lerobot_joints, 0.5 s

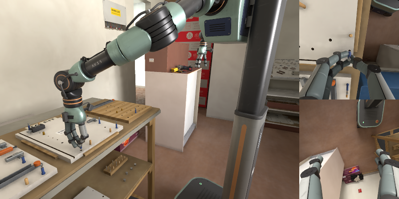R joints -16 87 130 78 -80 -50, 351 -380 280, 0 0 -100, 0 100 0, 126, tips 0 -75 146, 12 74 147, -12 74 147. L joints -14 63 59 74 -62 -16, 297 690 67, 3 0 -100, -97 -25 -3, 0, tips 0 7 146, 12 -9 146, -12 -4 145. Torso joints 900. Base. Camera -255 897 393, 65 -70 -29, -73 -68 0
{"right_j1.pos": -15.6, "right_j2.pos": 87.3, "right_j3.pos": 129.6, "right_j4.pos": 78.0, "right_j5.pos": -79.7, "right_j6.pos": -49.7, "right_grip.pos": 100, "right_thumb_x.pos": 0.0, "right_thumb_y.pos": -74.9, "right_thumb_z.pos": 145.6, "right_index_x.pos": 11.5, "right_index_y.pos": 73.6, "right_index_z.pos": 146.7, "right_middle_x.pos": -11.5, "right_middle_y.pos": 73.6, "right_middle_z.pos": 146.7, "left_j1.pos": -14.4, "left_j2.pos": 62.6, "left_j3.pos": 59.1, "left_j4.pos": 74.4, "left_j5.pos": -62.2, "left_j6.pos": -16.2, "left_grip.pos": 0, "left_thumb_x.pos": 0.0, "left_thumb_y.pos": 6.7, "left_thumb_z.pos": 145.5, "left_index_x.pos": 11.5, "left_index_y.pos": -9.4, "left_index_z.pos": 146.3, "left_middle_x.pos": -11.5, "left_middle_y.pos": -3.6, "left_middle_z.pos": 145.5, "t1.pos": 900.2, "forward.pos": 0.0, "left.pos": 0.0, "turn_left.pos": 0.0}

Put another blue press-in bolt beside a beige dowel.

{"right_j1.pos": -15.6, "right_j2.pos": 87.3, "right_j3.pos": 129.6, "right_j4.pos": 78.0, "right_j5.pos": -79.7, "right_j6.pos": -49.7, "right_grip.pos": 100, "right_thumb_x.pos": 0.0, "right_thumb_y.pos": -74.9, "right_thumb_z.pos": 145.6, "right_index_x.pos": 11.5, "right_index_y.pos": 73.6, "right_index_z.pos": 146.8, "right_middle_x.pos": -11.5, "right_middle_y.pos": 73.6, "right_middle_z.pos": 146.8, "left_j1.pos": -11.9, "left_j2.pos": 60.2, "left_j3.pos": 56.8, "left_j4.pos": 71.5, "left_j5.pos": -62.5, "left_j6.pos": -17.5, "left_grip.pos": 0, "left_thumb_x.pos": 0.0, "left_thumb_y.pos": 3.9, "left_thumb_z.pos": 144.5, "left_index_x.pos": 11.5, "left_index_y.pos": -4.4, "left_index_z.pos": 144.6, "left_middle_x.pos": -11.5, "left_middle_y.pos": -2.9, "left_middle_z.pos": 145.1, "t1.pos": 900.2, "forward.pos": 0.0, "left.pos": 0.0, "turn_left.pos": 0.0}
